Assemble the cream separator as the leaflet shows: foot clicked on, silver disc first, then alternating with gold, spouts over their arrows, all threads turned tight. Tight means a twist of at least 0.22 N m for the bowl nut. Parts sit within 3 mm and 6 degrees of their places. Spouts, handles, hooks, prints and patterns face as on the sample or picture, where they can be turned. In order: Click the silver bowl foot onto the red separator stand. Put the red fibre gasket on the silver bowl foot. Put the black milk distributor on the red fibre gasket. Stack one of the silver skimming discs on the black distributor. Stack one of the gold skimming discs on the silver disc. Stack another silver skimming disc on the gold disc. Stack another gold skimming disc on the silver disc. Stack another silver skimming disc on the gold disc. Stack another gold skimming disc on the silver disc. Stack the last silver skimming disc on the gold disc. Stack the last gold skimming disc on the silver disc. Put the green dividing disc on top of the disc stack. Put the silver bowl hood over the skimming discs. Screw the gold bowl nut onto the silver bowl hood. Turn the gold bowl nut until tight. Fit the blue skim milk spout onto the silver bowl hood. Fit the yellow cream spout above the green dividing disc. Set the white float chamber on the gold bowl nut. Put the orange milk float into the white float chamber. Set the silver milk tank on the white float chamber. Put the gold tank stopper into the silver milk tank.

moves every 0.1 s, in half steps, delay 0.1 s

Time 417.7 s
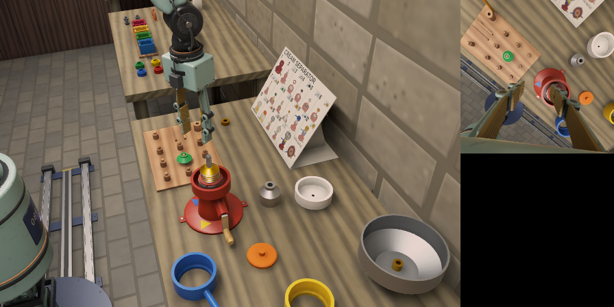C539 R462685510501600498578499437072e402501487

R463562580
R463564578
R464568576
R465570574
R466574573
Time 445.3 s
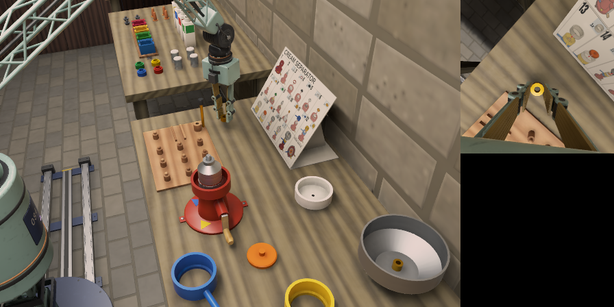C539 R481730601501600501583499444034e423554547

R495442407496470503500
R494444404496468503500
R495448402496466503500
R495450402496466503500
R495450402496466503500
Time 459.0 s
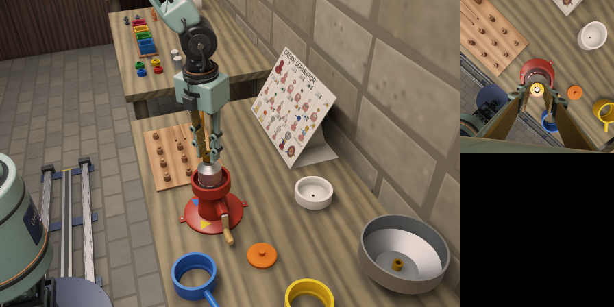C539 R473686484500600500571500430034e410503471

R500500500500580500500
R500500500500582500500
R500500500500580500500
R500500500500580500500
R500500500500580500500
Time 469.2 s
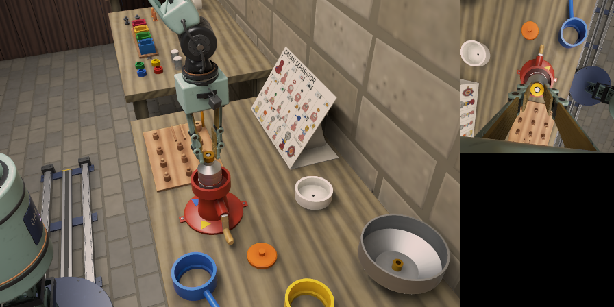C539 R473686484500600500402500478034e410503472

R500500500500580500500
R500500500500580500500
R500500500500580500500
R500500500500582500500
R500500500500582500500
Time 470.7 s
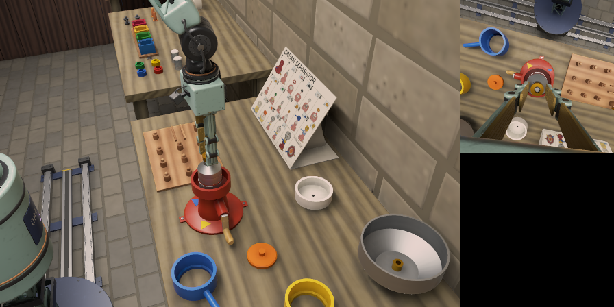C539 R473686484500600500458500591046e410503472

R500500500500432500500
R500500500500420500500
R500500500500418500500
R500500500500418500500
R500500500500418500500
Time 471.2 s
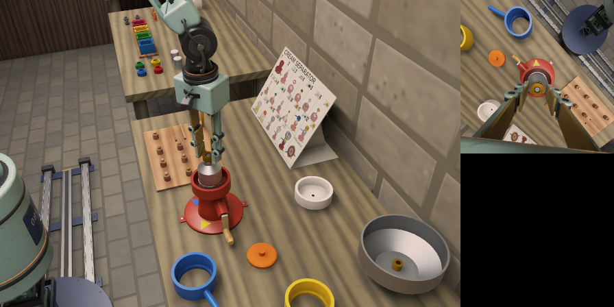C539 R473686484500600500411500545046e410503472

R500500500500416500500
R500500500500416500500
R500500500500418500500
R500500500500418500500
R500500500500418500500
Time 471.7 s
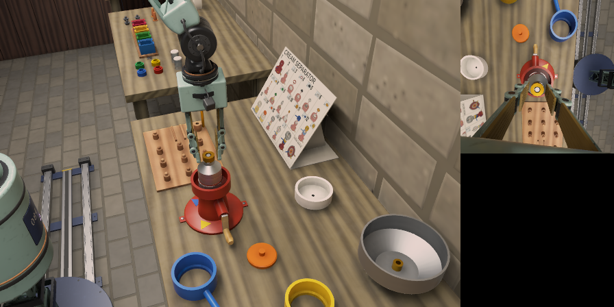C539 R473686484500600500405500469046e410503472

R500500500500418500500
R500500500500418500500
R500500500500418500500
R500500500499418502500
R500500500499418502500
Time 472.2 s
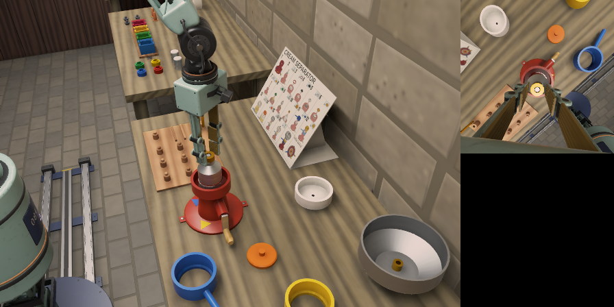C539 R473686484500600500454500411046e410503472

R502500501500416500500
R500500500500418500500
R500500500500418500500
R500502500500418500500
R500500500500418500500
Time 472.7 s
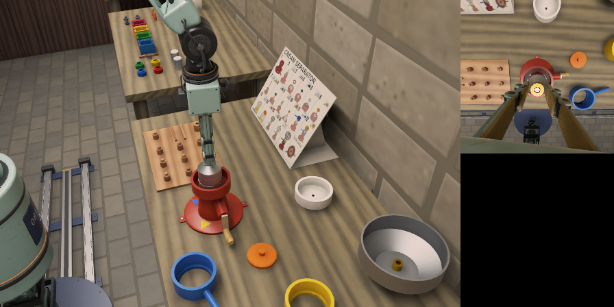C539 R473686484500600500530500405046e410503472

R500500500500418500500
R500500500500416500500
R500500500500418500500
R500500500500418500500
R500500500500430500500
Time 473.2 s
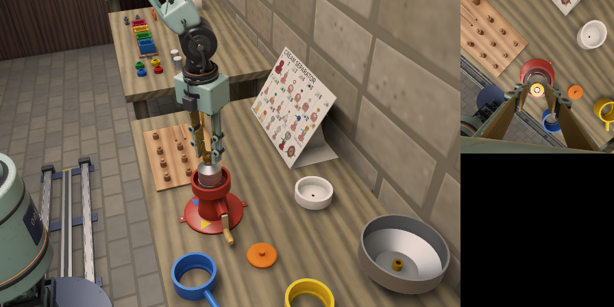C539 R473686484500600500588500453046e410503472

R500500500500448500500
R500500500500468500500
hold
hold
R500500500500500500476
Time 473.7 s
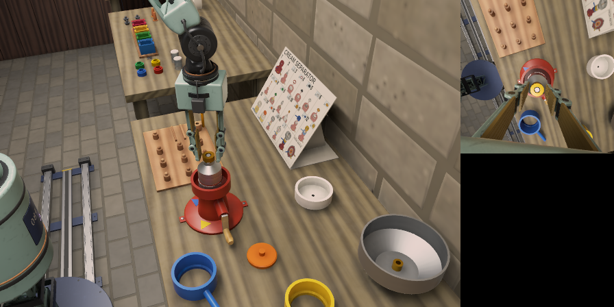C539 R473686484500600500599500486046e410503472

R500500500500500500500
hold
hold
hold
hold
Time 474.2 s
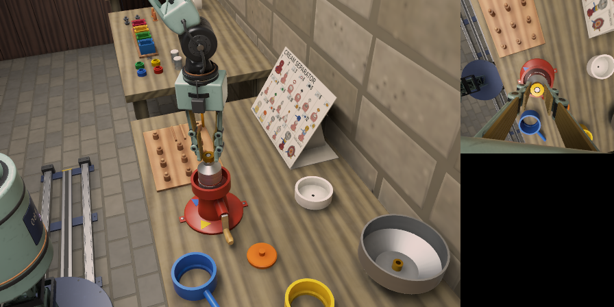C539 R473686484500600500599500486035e410503472

hold
hold
R500500500500516500500
R500500500500536500500
R500500500500558500500
R500500500500574500500
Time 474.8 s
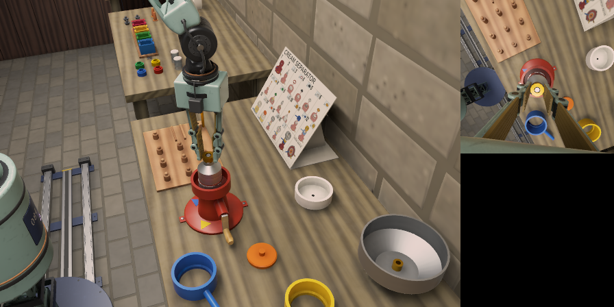C539 R473686484500600500592500462035e410503472

R500500500500580500500
R500500500500582500500
R500500500500582500500
R500500500500582500500
R500500500500582500500
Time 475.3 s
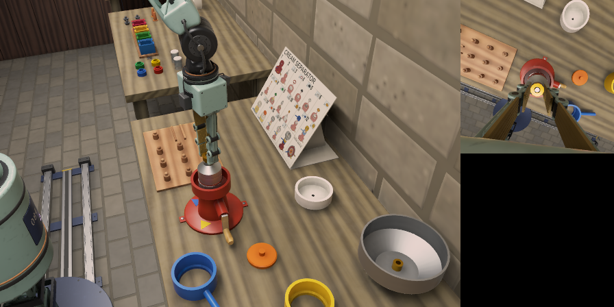C539 R473686484500600500540500408035e410503472

R500500500500582500500
R500500500500582500500
R500500500500582500500
R500500500500584500500
R500500500500582500500
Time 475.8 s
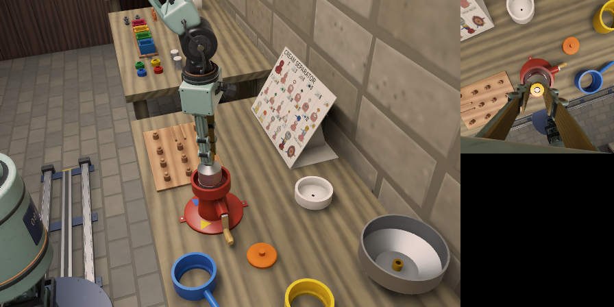C539 R473687484500600500464500407035e410503471

R500500500500582500500
R500500500500582500500
R500500500500582500500
R500500500500582500500
R500500500500582500500
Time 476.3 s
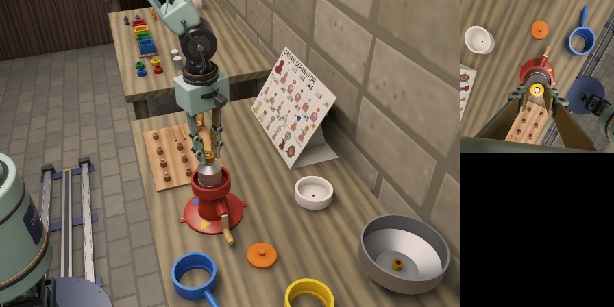C539 R473687484500600500409500459035e410503471

R500500500500582500500
R500500500500568500500
R500500500500550500500
R500500500500542500500
R500500500500542500500
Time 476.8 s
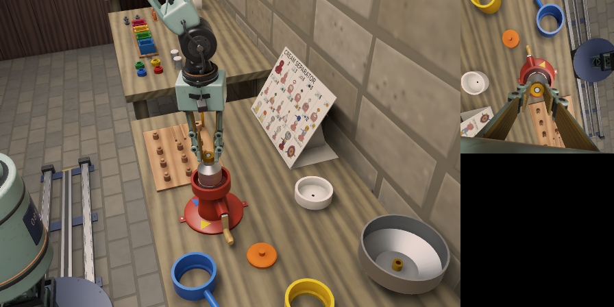C539 R473687484500600500401500516035e410503471

R502500501500542500500
R502500501500540500500
R502500501500530500500
R500500500500520500500
R500500500500514500500
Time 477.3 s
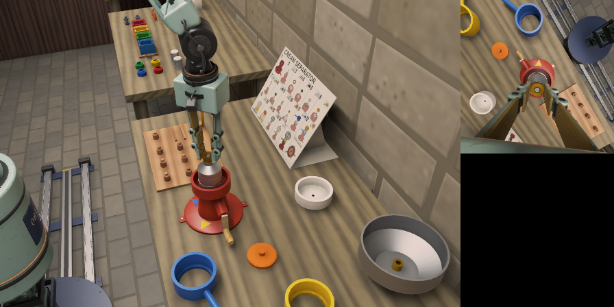C539 R473687484500600500410500544035e410503472

R500500500
hold
hold
R500500500500502500511
hold
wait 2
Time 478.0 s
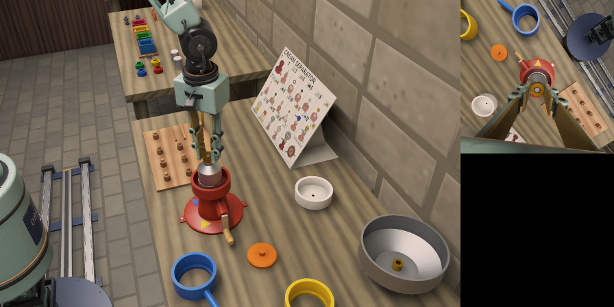C539 R473687484500600500412500547043e410503472

hold
hold
R500496500
R500482500
R498470490500498500500
R494460468500492500500
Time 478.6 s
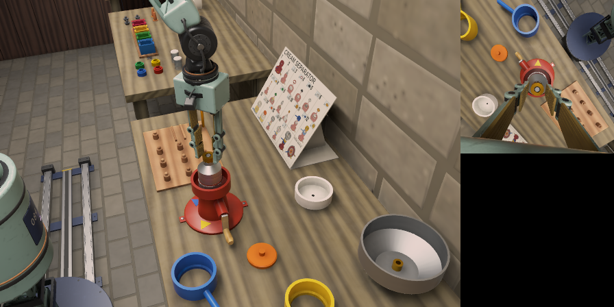C539 R473684484500600500412500547046e408501471

R492468442500486500500
R487494417500482500500
R486522402500478500540
R485536399499478502540
R484540401497478501540
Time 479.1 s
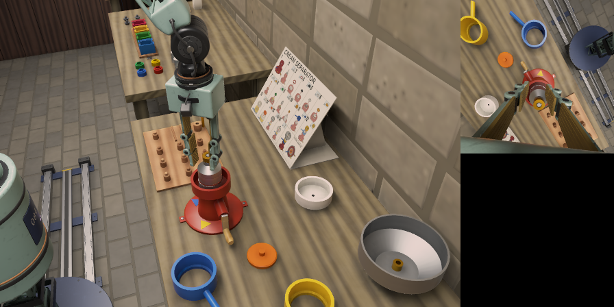C539 R470682464500600501405500533046e406499458

R486542402497478501540
R485546404497478501540
R486552407496478500540
R487560409496480500540
R486566416496482500540
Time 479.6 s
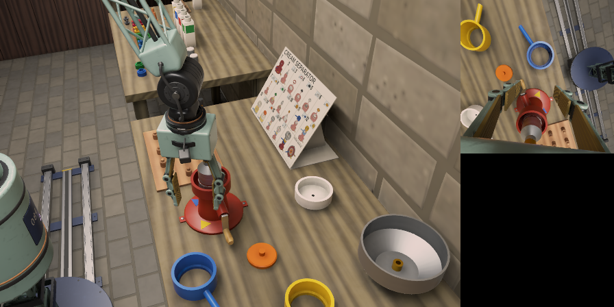C539 R466695439500600501401500512106e415506441

R488574424496482500527
R490584434496484500500
R492590446496488500500
R495592463496492498500
R496582478496496498500
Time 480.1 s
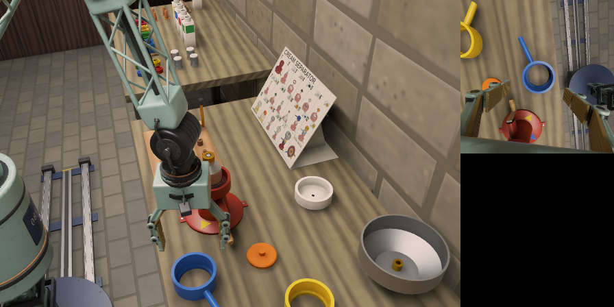C539 R463716421499600501400499498140e431521427

R498558490
R499534497
R500512500498500499500
R500504500
hold
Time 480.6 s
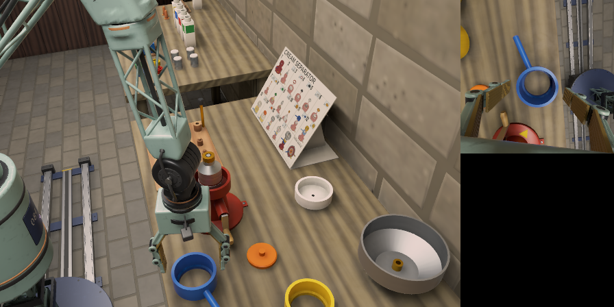C539 R463727419500600500400500497140e437528425

hold
R499510502
R499520502
R500534500
R500540500
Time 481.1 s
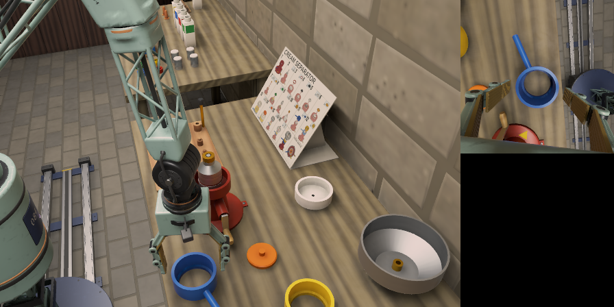C539 R463730419500600500400500497140e440531425

R500538500
R500528500
R497516501
R500510500
hold
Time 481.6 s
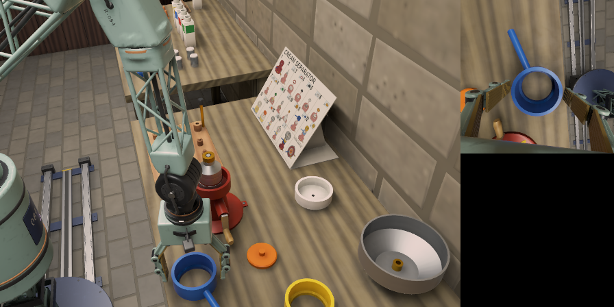C539 R463738419500600500400500497140e444537424

hold
R500500500500500500474
hold
R500502500
hold
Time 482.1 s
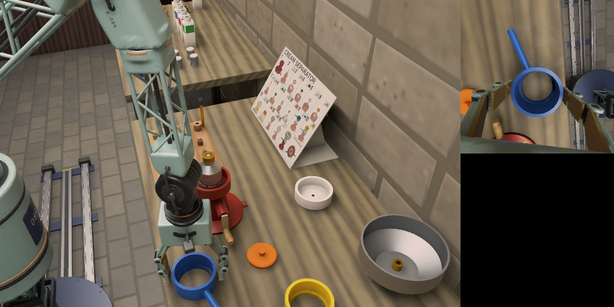C539 R463738419500600500400500497118e444537424

hold
hold
R500500500500500500496
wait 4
R500486500
R500468500500498500500
R501436503500494500500
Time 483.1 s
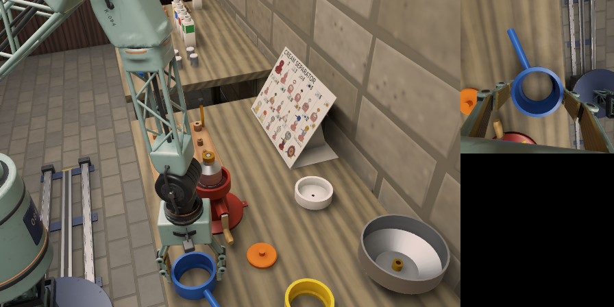C539 R463735419500600500400500496118e442534424

R501412507500490500500
R500394513499482502500
R503392520501470503500
R505396530501454503500
R507400538501444503500
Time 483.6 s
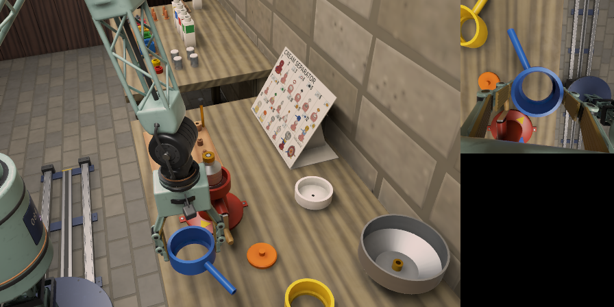C539 R464709423500600500404500473118e423513432

R507412542502436501500
R506426544502432501500
R508442545502432501500
R508450545502432501500
R509458543502432501500
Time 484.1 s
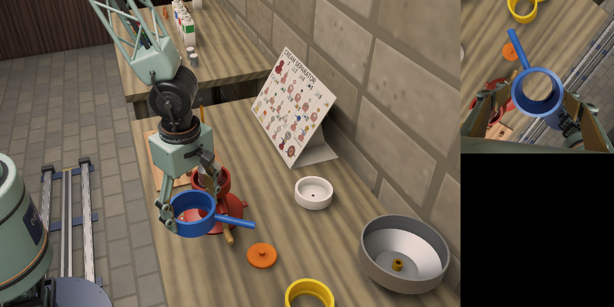C539 R465690435500600499438500422118e409501442

R508464545502432501500
R506470544502432501500
R506472544502432501500
R507474542503432499500
R508478545502432501500
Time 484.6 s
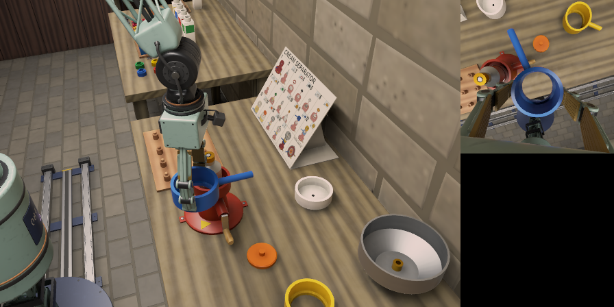C539 R467681447500600500498500400118e403497450

R508482545500432500500
R506484544500432500500
R506486544503432499500
R507486542503434499500
R507488542502434501500
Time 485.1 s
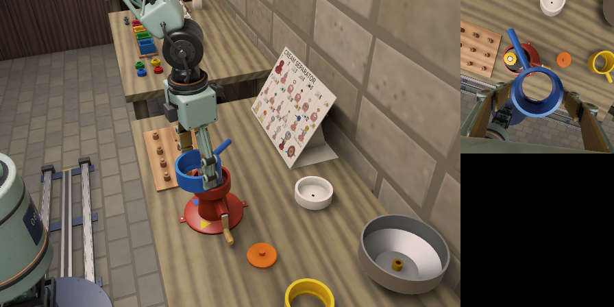C539 R469677459500600499559499419118e401496457

R506490544502432501500
R508492545502432501500
R506494544503432499500
R506494544503432499500
R507496542502432501500
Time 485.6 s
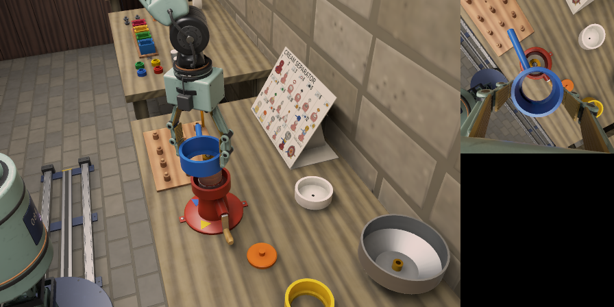C539 R471675471500600499596500471118e400496463

R509496543502434501500
R508498545502434501500
R505502541503436499500
R505506537503442499500
R504510527503458499500
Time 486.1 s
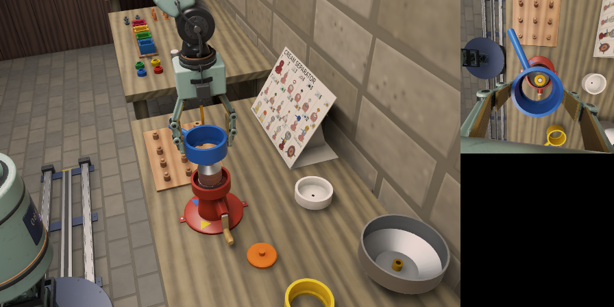C539 R473675482500600499595500532118e402497469

R502512517503474499500
R501508507
R499502502500498500500
R500498500500500500500
hold
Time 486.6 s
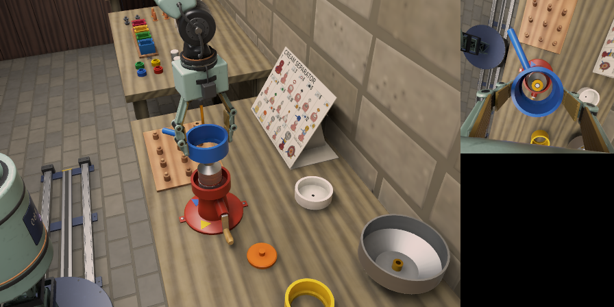C539 R473677484500600500590500543118e403498470

hold
R500512500
R500528500
R500548500
R500560500
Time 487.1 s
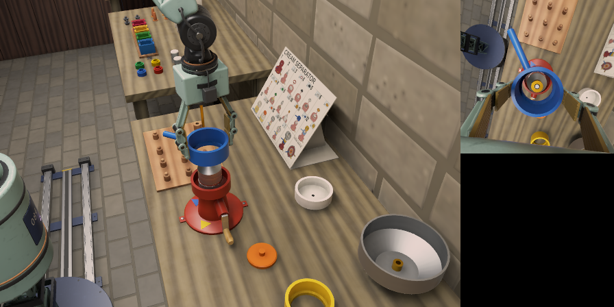C539 R473682484500600500590500543118e407501471

R500572500
R498572499
R498560499
R500544500
R500528500
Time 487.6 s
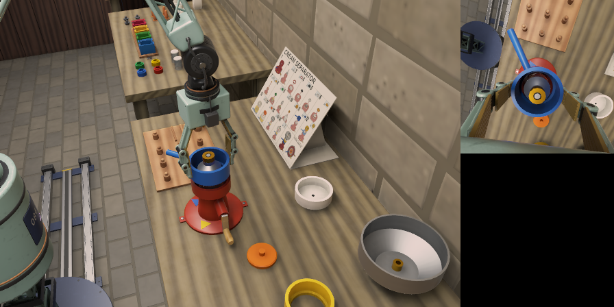C539 R473699484500600500590500543118e420510473

R500518500
R500510500
R498508499500500500522
hold
R500502500
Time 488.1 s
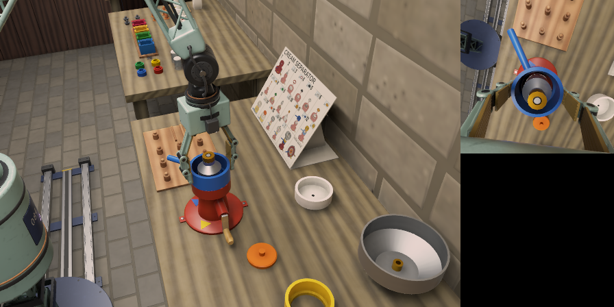C539 R473703484500600500590500543122e422512474

hold
hold
hold
hold
hold
R500486500
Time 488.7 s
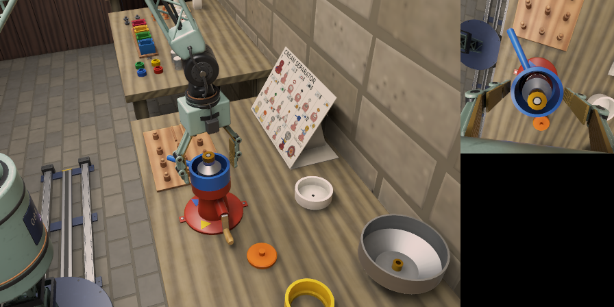C539 R473703484500600500590500543140e422512474

R503470495
R514448478500502500500
R530438459
R547454437500504500500
R561478419500506500500
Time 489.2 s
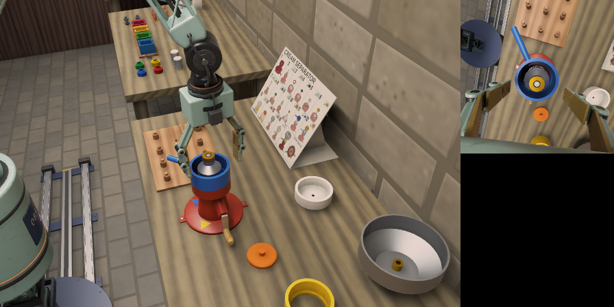C539 R479691476501600500591499541140e416507467

R568504409499506502500
R566516408499506502500
R565524410498504499500
R565530410497504496500
R564534412497506496500
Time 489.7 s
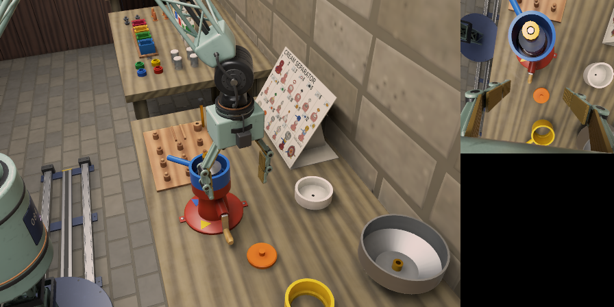C539 R496694452499600501593501537140e427515452

R564538412497506496500
R562540413497506496500
R562542413
R563544415496504495500
R563544415496506495500
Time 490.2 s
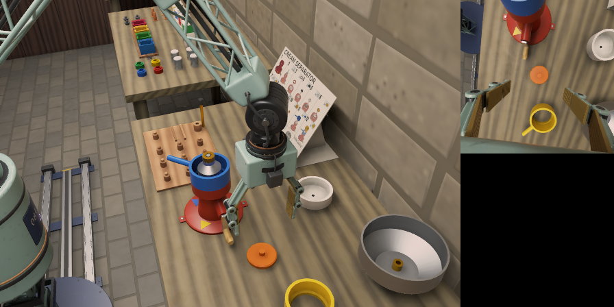C539 R513705429499600501595501533140e440529437

R563544415497506496500
R561548414497506496500
R560552416
R558554420496504495500
R555558425496504495500
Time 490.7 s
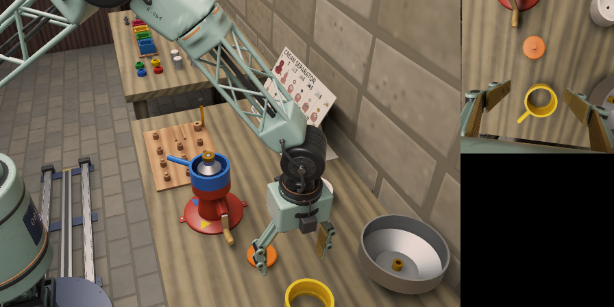C539 R529717406498600501596501528140e451547423

R547558437497504496500
R531548458
R517536477
R505520494
hold
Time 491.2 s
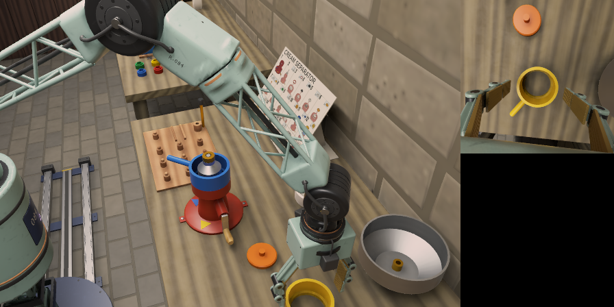C539 R536728396499600501596501526140e457559417

hold
hold
R502508501
R502518501
R500534500
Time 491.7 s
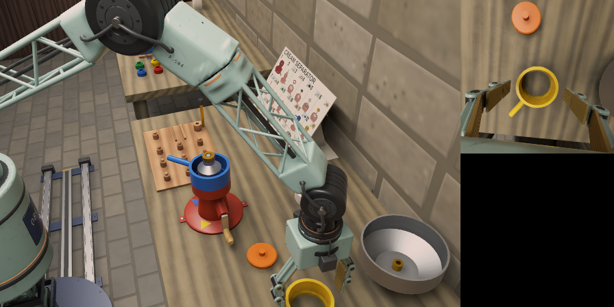C539 R536730396500600500596500526140e458560417

R500540500
R500536500
R500526500
R500516500
R500512500
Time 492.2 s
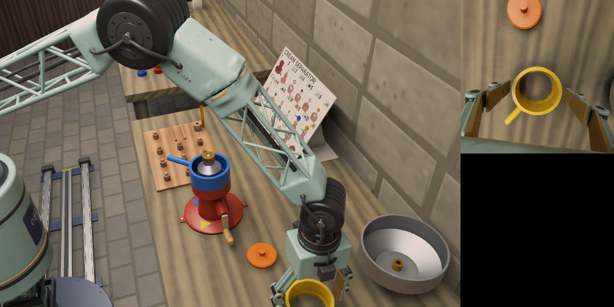C539 R536738396500600500596500526140e460566416

hold
hold
hold
R500500500500502500474
hold
R500500500500500500500
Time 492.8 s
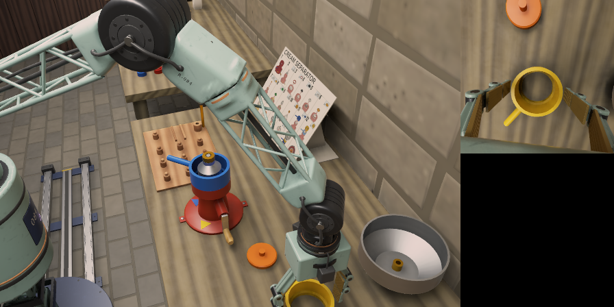C539 R536739396500600500597500526140e460566416

hold
hold
hold
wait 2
R499488502
R495470504
